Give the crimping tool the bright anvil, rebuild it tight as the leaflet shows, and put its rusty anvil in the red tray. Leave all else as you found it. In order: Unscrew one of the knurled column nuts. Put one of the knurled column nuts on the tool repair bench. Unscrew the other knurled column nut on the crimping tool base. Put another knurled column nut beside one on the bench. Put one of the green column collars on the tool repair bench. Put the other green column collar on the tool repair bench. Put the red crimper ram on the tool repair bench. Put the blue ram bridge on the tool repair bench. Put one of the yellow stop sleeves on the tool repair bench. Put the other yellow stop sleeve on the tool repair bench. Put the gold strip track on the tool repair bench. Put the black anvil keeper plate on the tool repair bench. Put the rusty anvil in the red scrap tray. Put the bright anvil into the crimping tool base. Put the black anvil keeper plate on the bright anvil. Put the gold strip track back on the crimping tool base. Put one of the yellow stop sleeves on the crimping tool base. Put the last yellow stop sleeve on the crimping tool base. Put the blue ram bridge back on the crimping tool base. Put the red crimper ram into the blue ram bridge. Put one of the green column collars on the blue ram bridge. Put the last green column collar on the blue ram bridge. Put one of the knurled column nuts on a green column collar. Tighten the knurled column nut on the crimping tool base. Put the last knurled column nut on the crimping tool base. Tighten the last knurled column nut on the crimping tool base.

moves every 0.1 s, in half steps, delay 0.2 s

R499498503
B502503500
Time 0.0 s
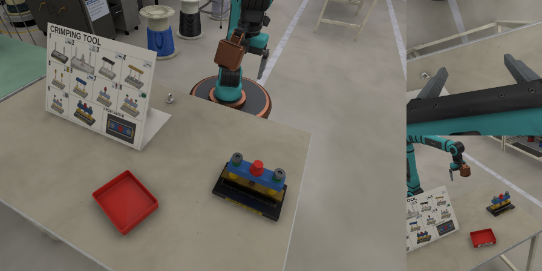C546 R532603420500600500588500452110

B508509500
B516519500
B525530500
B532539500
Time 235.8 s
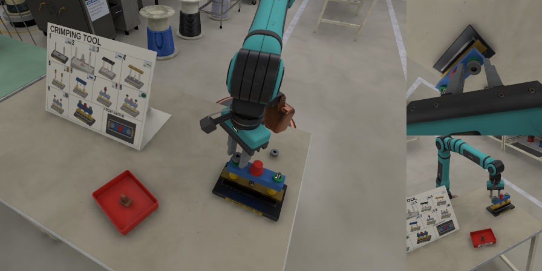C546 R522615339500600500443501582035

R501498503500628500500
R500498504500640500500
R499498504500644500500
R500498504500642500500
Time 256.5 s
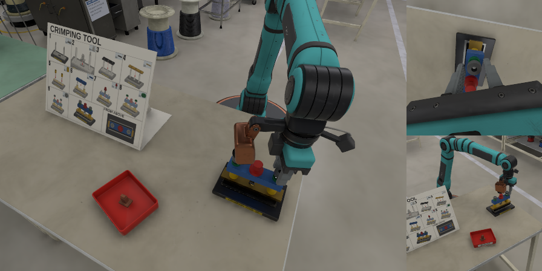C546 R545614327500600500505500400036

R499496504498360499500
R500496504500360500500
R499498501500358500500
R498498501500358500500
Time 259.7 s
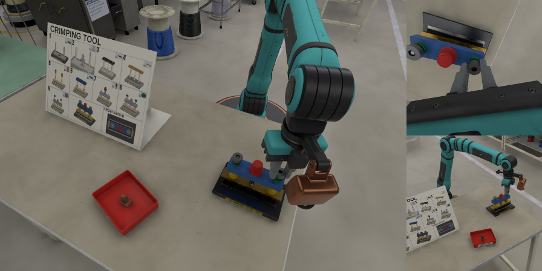C546 R545614327500600500600500495023

R500496504500640500500
R501496504500642500500
R500496503501642499500
R501496503501642498500
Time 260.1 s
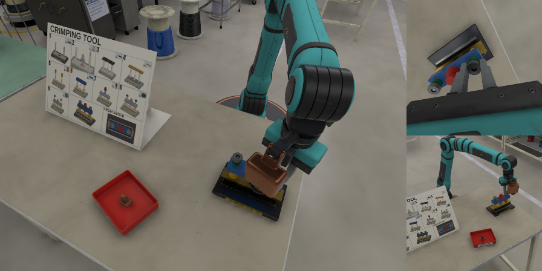C546 R545615327500600500563500422023

R501496503501640498500
R502496502500640500500
R500496502500642500500
R501496502500642500500
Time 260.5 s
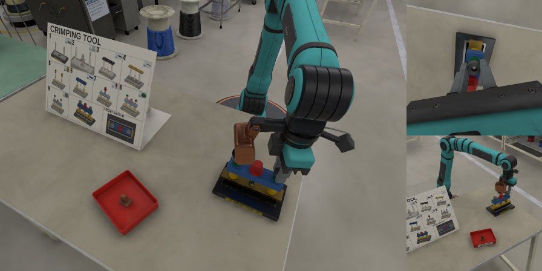C546 R545615328500600500484500401023

R501496502500642500500
R500496503500642500500
R500496503500634500500
R501496503500594500500
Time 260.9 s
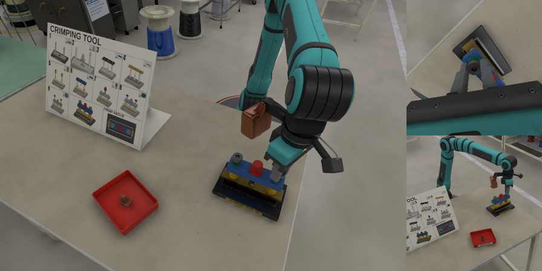C546 R545615328500600500416500446023

R499496502500550500500
hold
hold
hold
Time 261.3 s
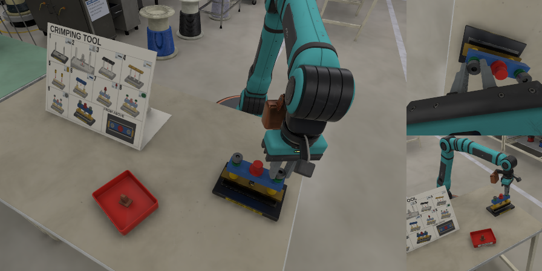C546 R545615328500600500400500495023

R500496502500452500513
R500496502500406500500
R500496502500368500500
R499498502498360499500
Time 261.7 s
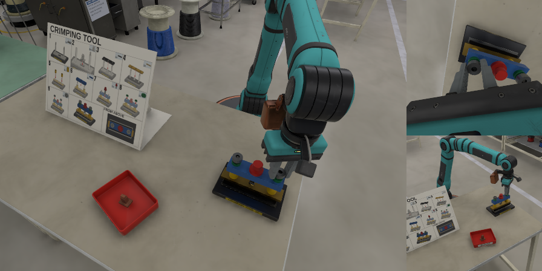C546 R546615328500600500401500484035

R499498502498358499500
R500498503498358499500
R500498503500358500500
R499498503498360501500
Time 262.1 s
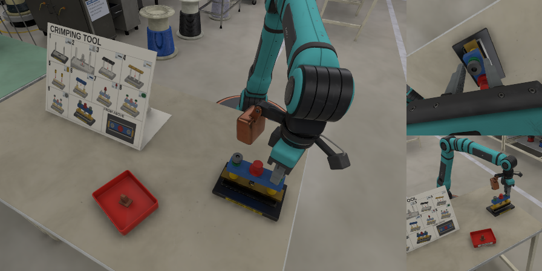C546 R546615327501600500445500416036

R499498502498360501500
R498496504498360500500
R499496504500358500500
R499496504500358500500
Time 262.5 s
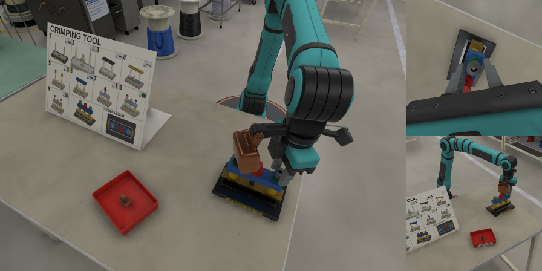C546 R546615327501600500525500403036

R501498503498358499500
R500498503497358500500
R499498503497358499500
R499496503498358501500
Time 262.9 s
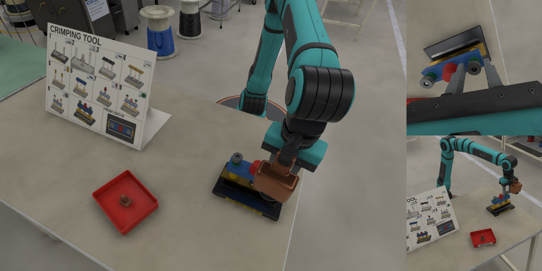C546 R546615327500600500589500454036

R498496502500360500500
R498496502500360500500
R499496504500360500500
R498498504500358500500
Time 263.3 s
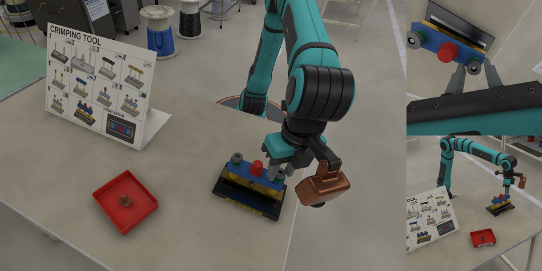C546 R546615327500600500594500535036

R500498503500358500500
R500498503500358500500
R499496503500358500500
R499496502500360500500
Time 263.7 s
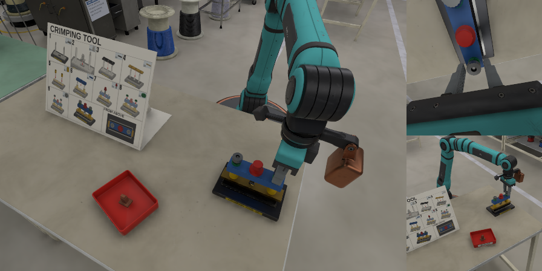C546 R546615328500600500536500593036

R498496502500360500500
R500498502500366500500
R499498502500404500500
R501498503501458498464
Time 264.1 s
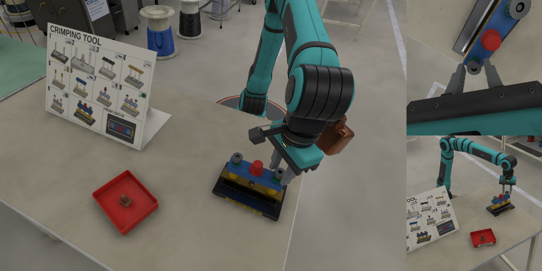C546 R546615328500600499456501590036

R500496503501532498500
R500496503501590499500
R499496502502628501500
R499496502500640500500
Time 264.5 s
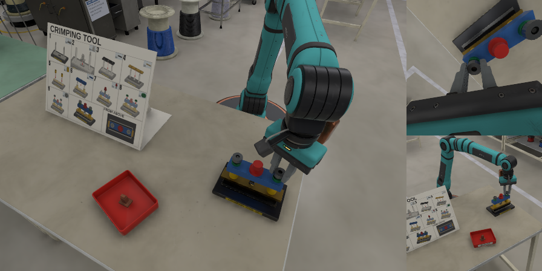C546 R546615328501600500439501579023

R499498502500642500500
R500498502500642500500
R498498502500642500500
R499498502500642500500
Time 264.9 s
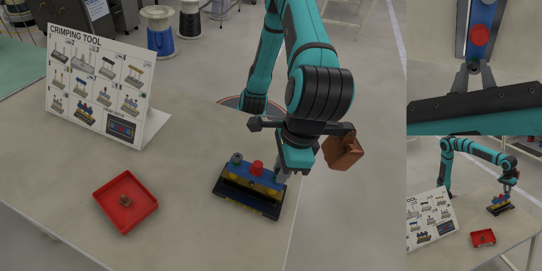C546 R546615327500600500516500599023

R499498503500642500500
R500498503500642500500
R499498504500640500500
R500498504500640500500
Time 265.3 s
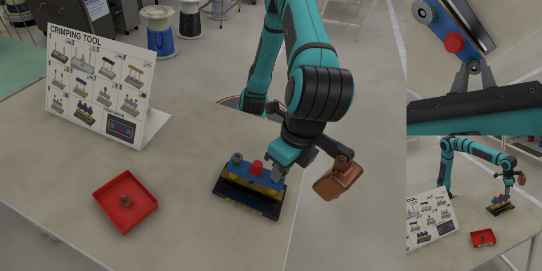C546 R546615327500600500584500554023

R499498504500640500500
R500498504500642500500
R501498504502642500500
R500498504502642499500
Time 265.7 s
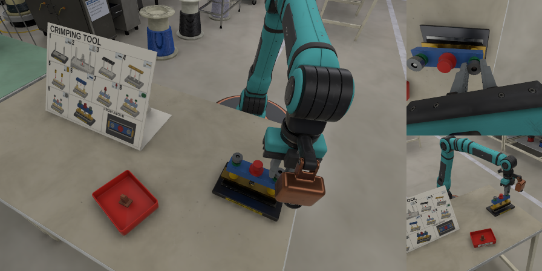C546 R545615327500600500597500474023

R501498504502642499500
R500498503500642500500
R501498503500642500500
R501498503500640500500
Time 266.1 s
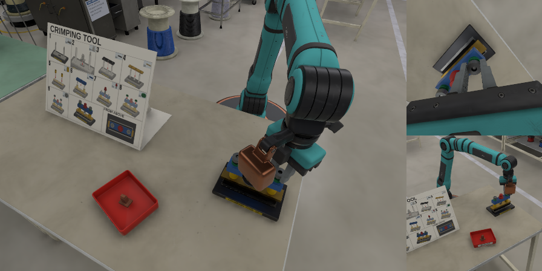C546 R545615327500600500545500411023

R502498502500640498500
R500498502500642498500
R501498502500642500500
R501498502500642500500
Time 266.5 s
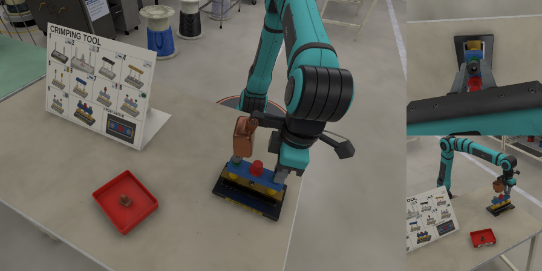C546 R545615328500600500464500407023

R500498503500640500500
R500498503500634500500
R501498503501596498500
hold
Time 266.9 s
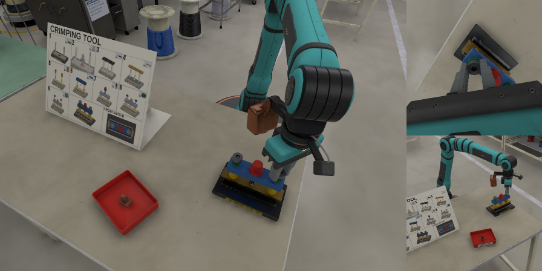C546 R545615328500600500407500464023

hold
hold
hold
R500496502500454500513
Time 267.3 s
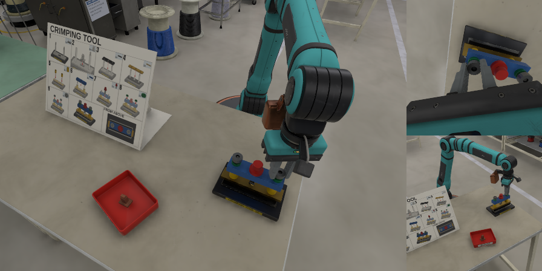C546 R545615328500600500400500495023

R500496502500408500500
R500496502500368500500
R499498502501360498500
R499498502498358499500
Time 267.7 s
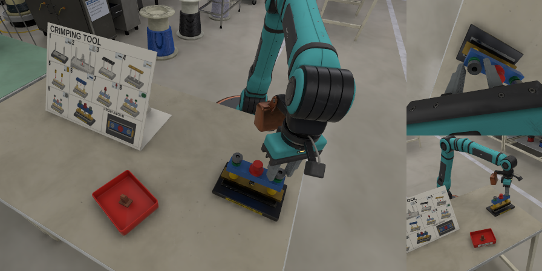C546 R546615328500600500406500465036

R500498503498358499500
R500498503497358500500
R500496504498358501500
R499496502498358501500
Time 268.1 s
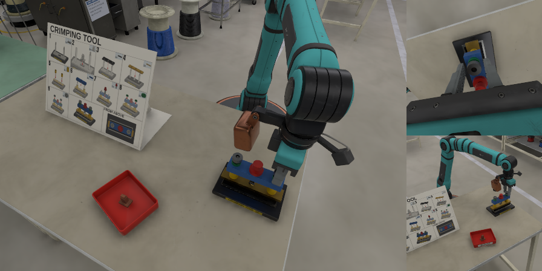C546 R546615327501600500464500407036

R498496504500360500500
R497498504500360500500
R499498502500360500500
R499498502498358499500
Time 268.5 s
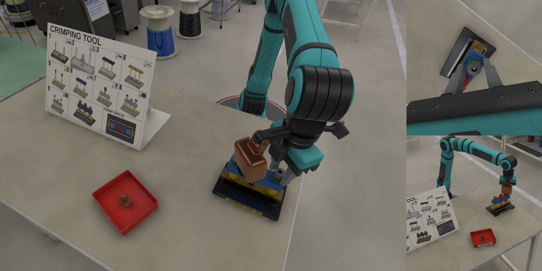C546 R546615328500600500545500411036

R500496503499358499500
R499496503497358499500
R499496503497358499500
R498498502498358500500
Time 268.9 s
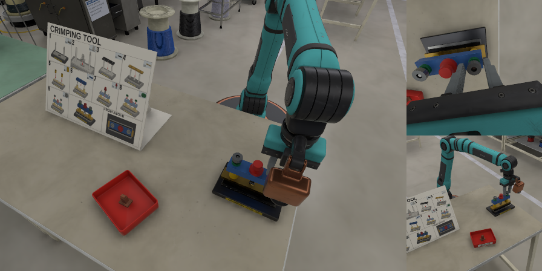C546 R546615327500600500596500473036

R498498504500360500500
R499498504500360500500
R501496503500360500500
R500496503500358500500
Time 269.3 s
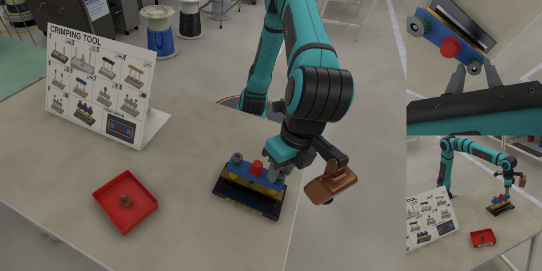C546 R545615328500600500584500554036

R500496503500358500500
R499496503500358500500
R499498502499358498500
R498498502500360500500
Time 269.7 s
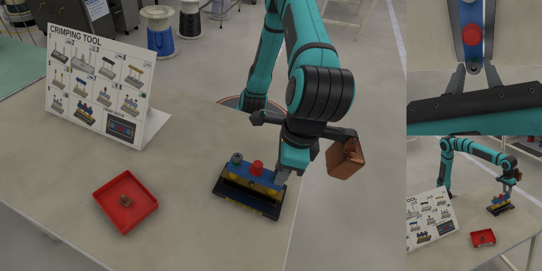C546 R546615328500600500516500599036

R498498502500366500500
R499496502500406500500
R501496503500458500464
R500498503500532500500
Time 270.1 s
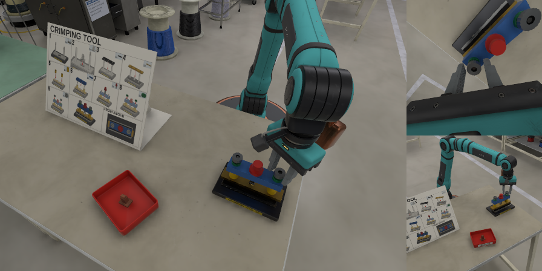C546 R545615328500600500439501579036

R500498503500590500500
R500498503500628500500
R501498503500640500500
R499498502500642500500
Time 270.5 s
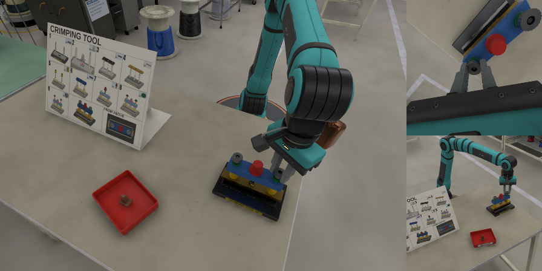C546 R546615327500600500455500589023

R499498504500642498500
R500498502500642500500
R499498502502640499500
R499498503502640499500
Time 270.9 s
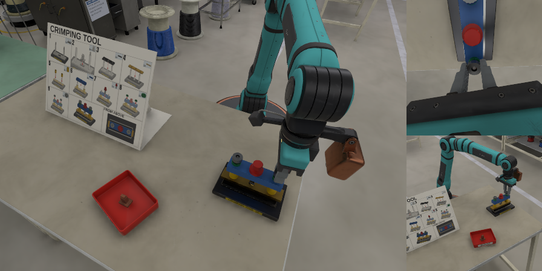C546 R546615327500600500536500593023

R500498503500642500500
R500498503500642500500
R501498503500642500500
R499498504500642500500
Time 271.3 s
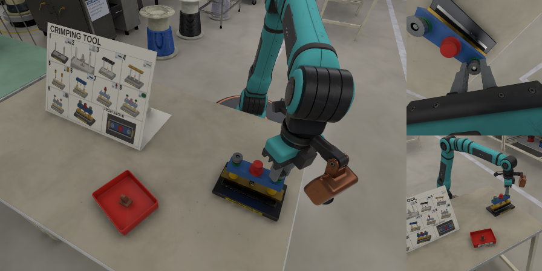C546 R545615327500600500593500536023

R500498504500642500500
R501498504500642500500
R499498503500640500500
R499498503500640500500
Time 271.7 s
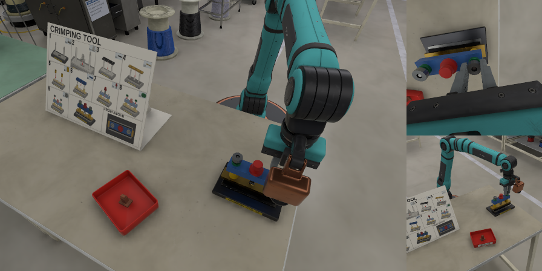C546 R545615327500600500589500454023

R500498503500640500500
R501498503500642500500
R501498503500642500500
R500498502500642500500
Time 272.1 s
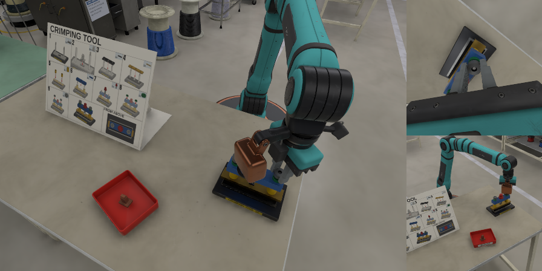C546 R545615327500600500526500403023

R500498502500642500500
R501498502500642500500
R499498503500642500500
R500498503500640500500
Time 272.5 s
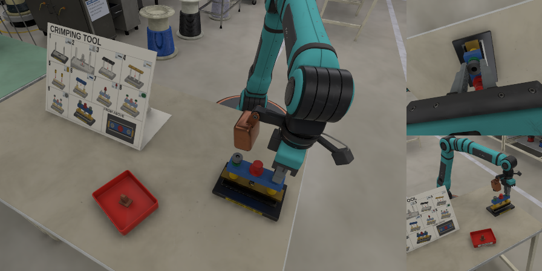C546 R545615328500600500445500416023

R500498503501634498500
R501498503501594498500
R499498502501550498500
hold
